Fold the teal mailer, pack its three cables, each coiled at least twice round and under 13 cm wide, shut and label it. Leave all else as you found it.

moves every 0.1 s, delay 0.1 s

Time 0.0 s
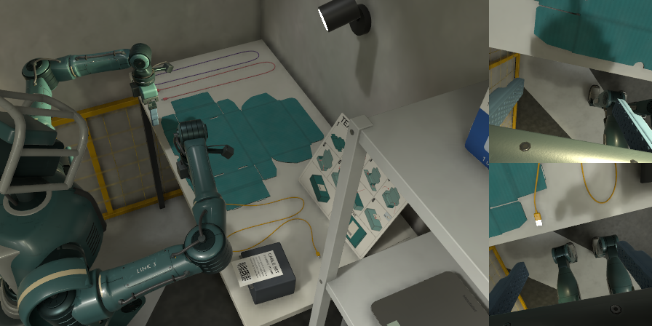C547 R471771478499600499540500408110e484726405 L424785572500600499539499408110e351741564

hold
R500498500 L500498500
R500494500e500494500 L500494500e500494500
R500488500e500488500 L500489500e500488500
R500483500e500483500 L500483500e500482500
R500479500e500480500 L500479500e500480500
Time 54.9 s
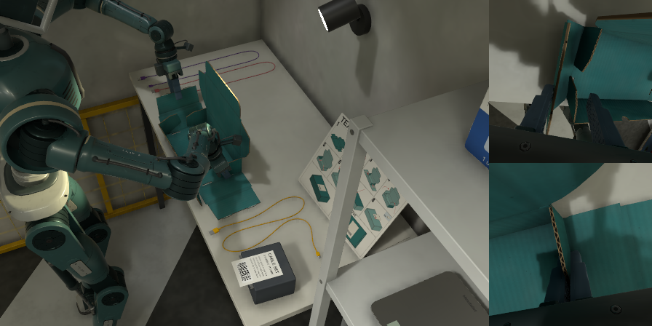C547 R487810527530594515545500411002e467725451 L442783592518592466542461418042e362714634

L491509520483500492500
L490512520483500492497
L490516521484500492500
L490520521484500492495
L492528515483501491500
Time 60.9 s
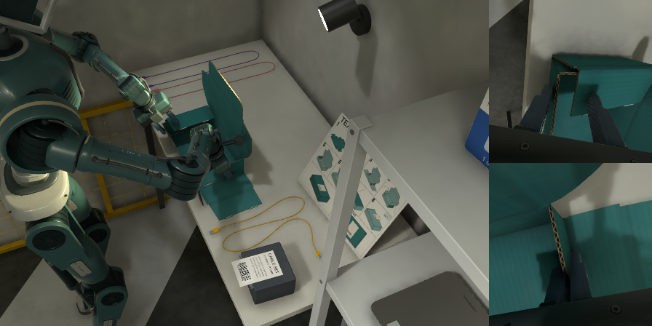C547 R488810526530594515544500410002e467725451 L440795567543589518582453534036e368751613

L504502501501500498500e495507496
hold
hold
hold
L504502501499500501497
L506503501498500503497e502503496
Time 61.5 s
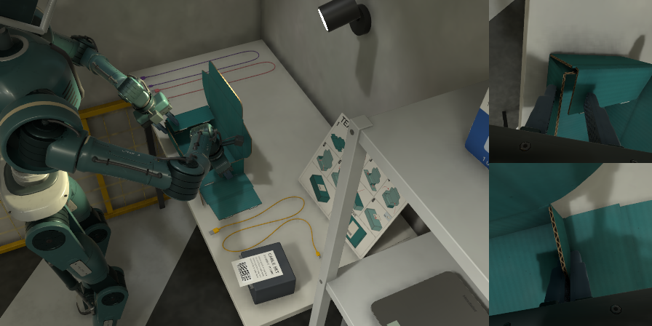C547 R488810526530594515544500410002e467725451 L441795567544588519581452534035e367752611

L507505501498500505500e503505493
L507505501498500506500e504505493
L506506501497501508500e506503494
L505507501495501510500
L504508501495500512500
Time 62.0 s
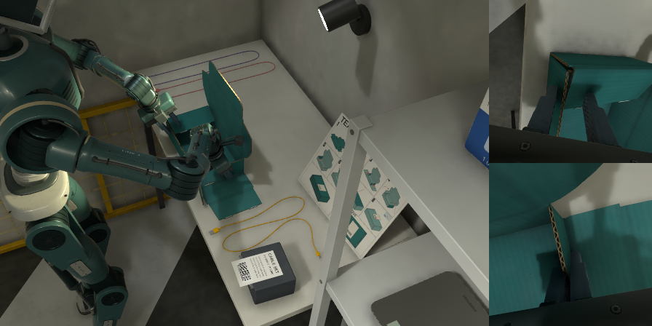C547 R488810526530594515544500410002e467725451 L443796567535593514586463535032e370754608

L503508502495500513500
L502508502495501513500
L502508502495501513500
L502508502496501510500
L501508503497501508500
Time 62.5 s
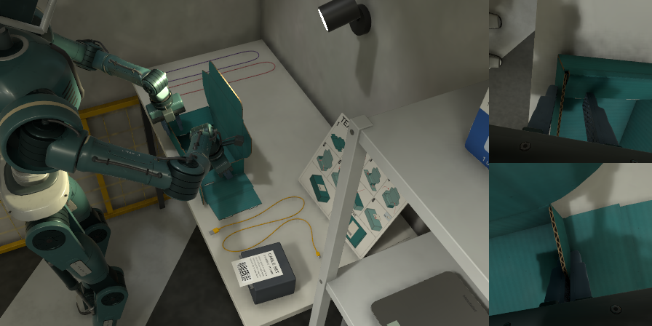C547 R488810526530594515544500410002e467725451 L443799567513599505592486536033e376753606

L501507503497501507500
L500507504498501506500
L500506504498501505500
hold
hold
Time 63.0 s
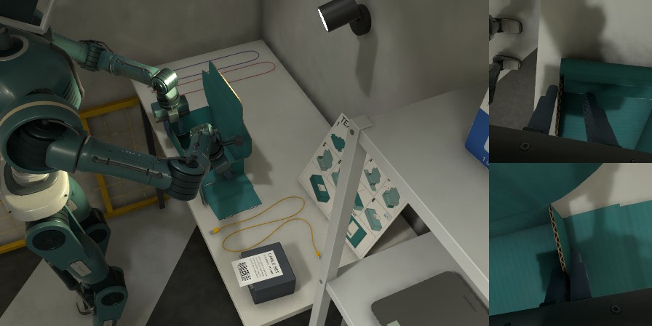C547 R488810526530594515544500410002e467725451 L443802567502600500594498535033e378753605

hold
L498502501501500501513
L495502500500501501527
L493502500500501501500
L493501500500502502521
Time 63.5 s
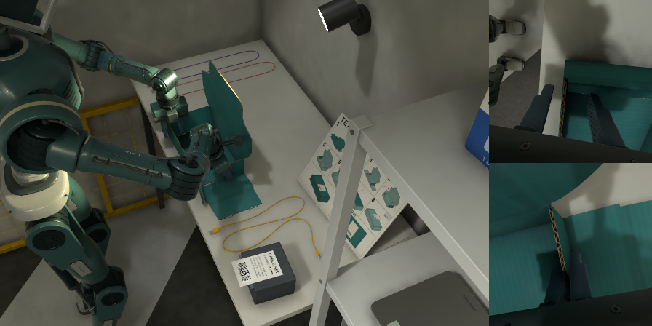C547 R488810527530594515544500410002e467725451 L441802567502600500594498534051e377753605

L496501503500508502500
L498502506500515501505e500493509
L499502507500518500500
L499501507500518500503
L499501507500518501500
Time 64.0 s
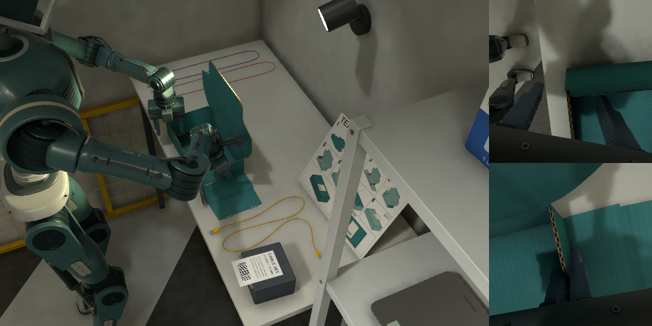C547 R488810527530594515544500410002e467725451 L439802569501600500600499509068e376751609

L499501508500519501500
L500502507500518501500
L502501507500518500500
L503501507500518500500
L504501506501518501496
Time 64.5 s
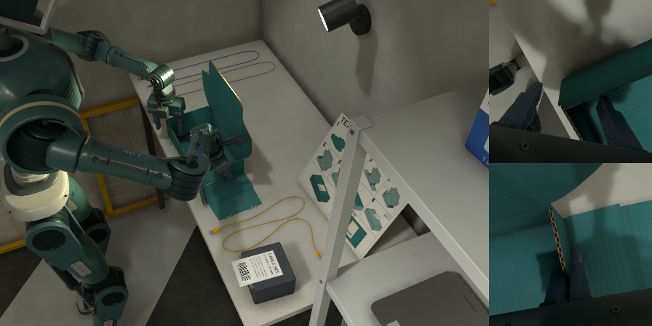C547 R488810527530594515544500410002e467725451 L438802572501600499596499473068e375747613

L505502505501518501500
L506501505500518500494
L505501506500518500500
L505501506500518501497
L506502506500518501500e505492504
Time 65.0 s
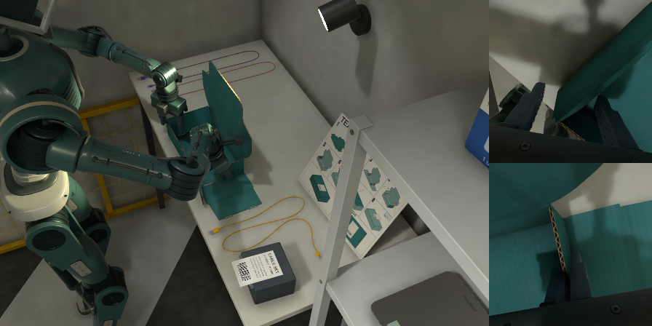C547 R488810527530594515544500410002e467725451 L440802575500600500581499442059e377745614

L507502505500518500490
L509501504501518500500
L511501503501518500489
L513501502500518501500
L514501503501517500494
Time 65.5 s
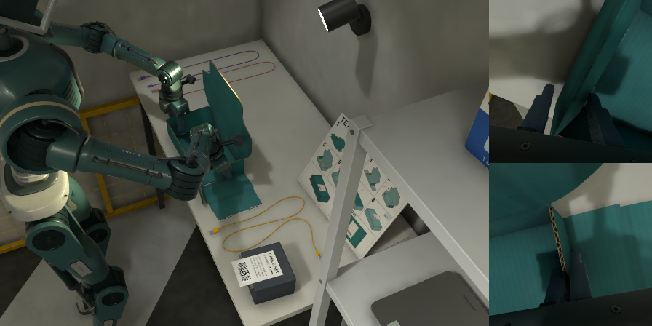C547 R488810527530594515544500410002e467725451 L445802576500600500557499418040e381741614

L516501503503513496500
L518502506505508492500
L520503508506504488500
L521503509508501484496
L519503509508500483500
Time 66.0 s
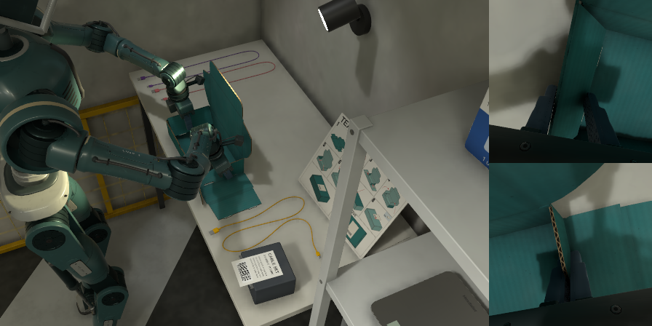C547 R488810527530594514543500410002e467725451 L454802579518598509544500410031e382741614

L517504507508500483500
L515505505508500483500
R499513498 L512506504508500483500e491506500
L510508503508500483500e491507499
L509508503508500484490
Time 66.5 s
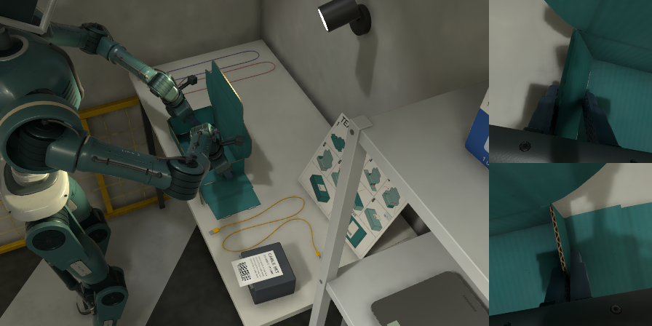C547 R489810527530594514543500410002e467725452 L460803582547585523544500410032e377744615

L505506503505500491500
L502504504501499497479
L502504504
L503503504500499500491
L503503503501499500493
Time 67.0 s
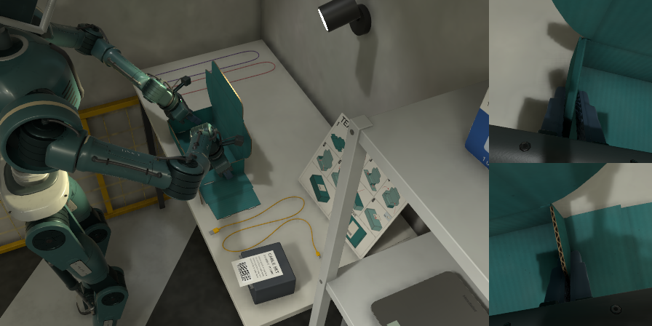C547 R489810527531594514543500410002e467725452 L460804585555580525543499410013e373744616

L503503502501499500493
L503503501501498500494
L503503500501498501495
L503503500501498501495
hold
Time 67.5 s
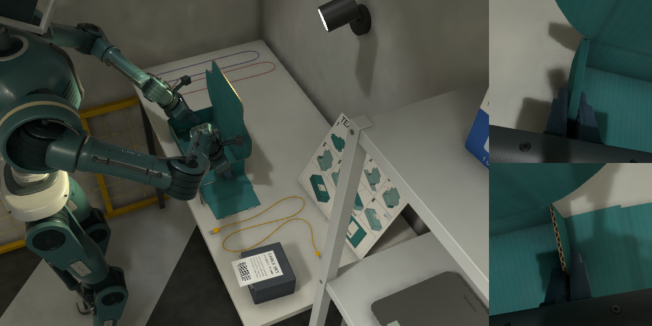C547 R489810527531594514543500410002e467725452 L460804585554580525543499410008e373744616

L504503500501498500500
hold
hold
hold
hold
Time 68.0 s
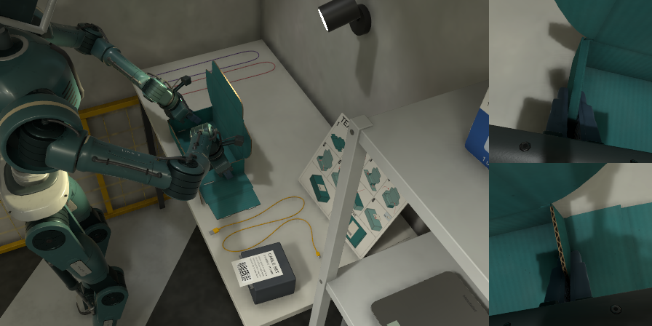C547 R489810527531594514543500410002e467725452 L460804585554580525543499410008e373744616

hold
L504503499500498500508
hold
L503503500501498500508
L503505499
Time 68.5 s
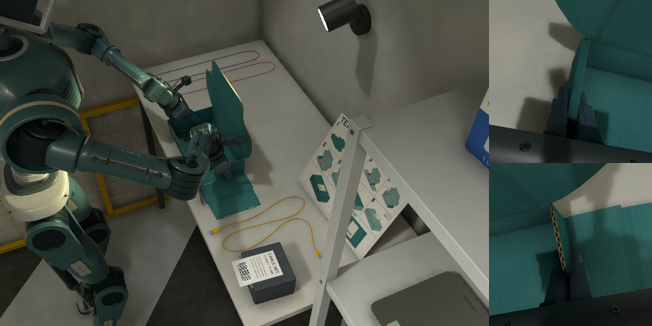C547 R489810527531594514543500410002e467725452 L460804585554580526543499410009e373744616

L503511499
L503518499500499500508
L502522499
L501521499
L501521499
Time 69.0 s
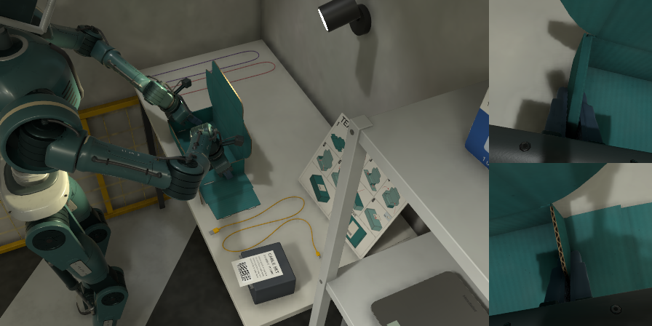C547 R489810527531594514543500410002e467725452 L461806586555580525543499410010e373745615

L501523499
L501522499
L502520499501500499508
hold
L502519499
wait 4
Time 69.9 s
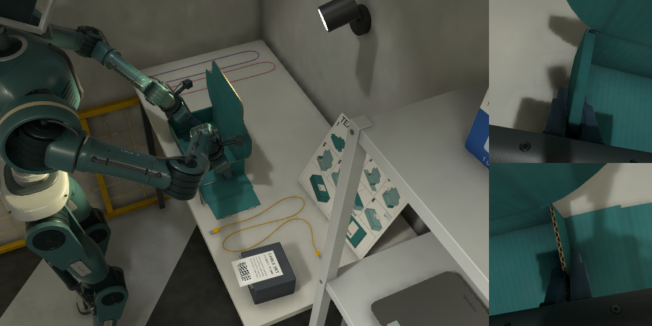C547 R489810527531594514543500410002e467725452 L461808586553581525544499410010e374746615

hold
L502515499501499499504
L502512499
L502511499
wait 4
R497508499499500502510
R494501499499501503513
R493489498499501502500
